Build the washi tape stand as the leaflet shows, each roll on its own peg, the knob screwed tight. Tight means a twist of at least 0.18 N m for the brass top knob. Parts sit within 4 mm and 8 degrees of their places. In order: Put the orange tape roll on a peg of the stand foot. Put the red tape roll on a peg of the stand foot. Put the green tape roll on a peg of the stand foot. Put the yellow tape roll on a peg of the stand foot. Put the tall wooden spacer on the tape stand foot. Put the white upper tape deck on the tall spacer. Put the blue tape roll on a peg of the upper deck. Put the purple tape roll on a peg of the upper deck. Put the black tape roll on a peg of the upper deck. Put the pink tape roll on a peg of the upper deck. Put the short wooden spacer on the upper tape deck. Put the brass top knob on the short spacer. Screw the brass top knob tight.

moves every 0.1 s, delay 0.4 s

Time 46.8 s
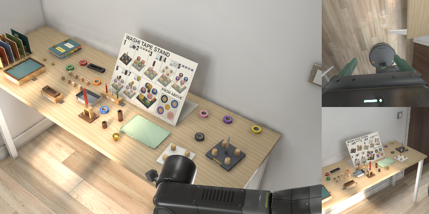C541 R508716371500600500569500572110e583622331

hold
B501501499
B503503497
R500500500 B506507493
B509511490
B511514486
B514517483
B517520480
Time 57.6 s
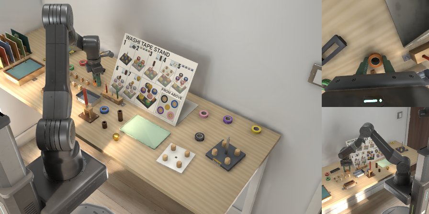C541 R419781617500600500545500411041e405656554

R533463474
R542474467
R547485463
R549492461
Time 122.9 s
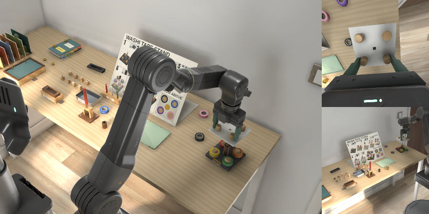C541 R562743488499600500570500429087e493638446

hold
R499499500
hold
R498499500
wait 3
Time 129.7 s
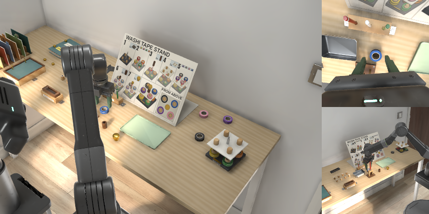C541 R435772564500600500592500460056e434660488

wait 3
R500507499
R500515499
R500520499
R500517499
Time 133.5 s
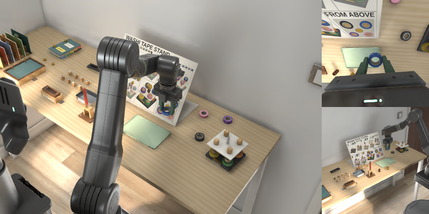C541 R511751528499600500583501445041e469639463

R558493471500505499500
R558493471499505499500
R558492472499504499500
R558493473500504500500
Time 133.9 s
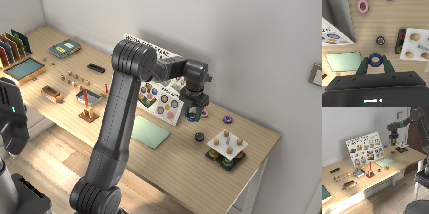C541 R536748515499600501580501440041e481639459

R557496473500504500500
R552501474500504499500
R533514483
R513523493
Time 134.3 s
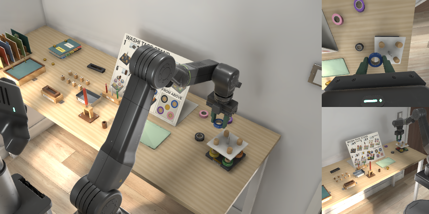C541 R561745503500600500576500435041e493643455

R501518499
R499506500
hold
hold
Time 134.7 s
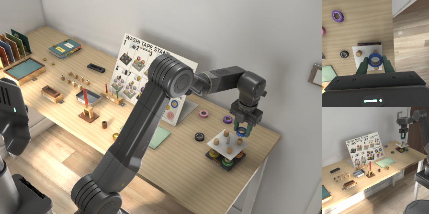C541 R580749494500600500573500432041e506649453

hold
R498499500
R497499500
hold
R498499500
hold
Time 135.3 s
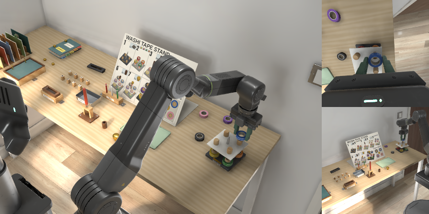C541 R580752494500600500573500432041e507651455

hold
hold
hold
hold
R500505500
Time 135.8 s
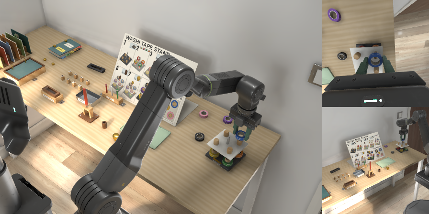C541 R579752494500600500573500432041e507650455

R500511499
R499515499
R499515500
R499515500
R499513499
R499507499
hold
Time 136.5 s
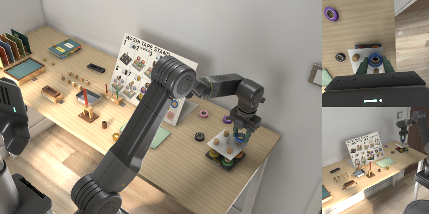C541 R579756494500600500573500432041e508652456

R499499500
hold
R499500500500500500511
hold
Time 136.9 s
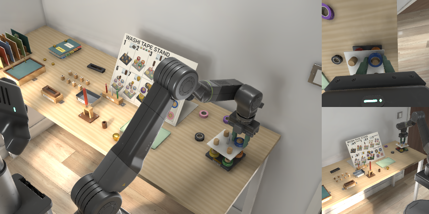C541 R579762494500600500573500432041e510654457

hold
hold
R499497499
R499486499
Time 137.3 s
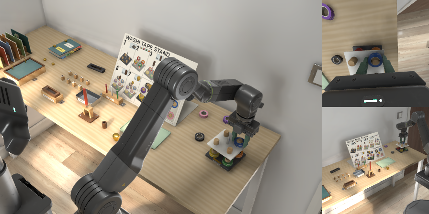C541 R579762494500600500573500432041e510654457

R499475503
R498475517
R498483534
R497495547
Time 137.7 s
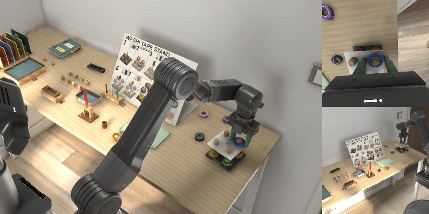C541 R579762494500600500573500432052e510654457

R497505553500500500503
R497509556
R497510556
R497510556
